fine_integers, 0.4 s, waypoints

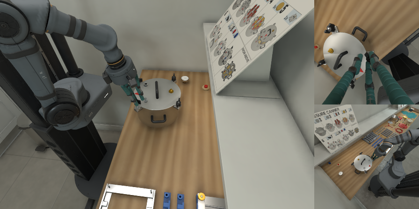R 341 87 189, 19 15 -97, 11 -99 -13, 26. Base. Camera 626 -389 712, -26 65 -72, 94 34 -4
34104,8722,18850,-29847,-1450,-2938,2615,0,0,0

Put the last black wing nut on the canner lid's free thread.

34090,8715,18316,-29840,-1544,-2927,1870,4,-2,-2
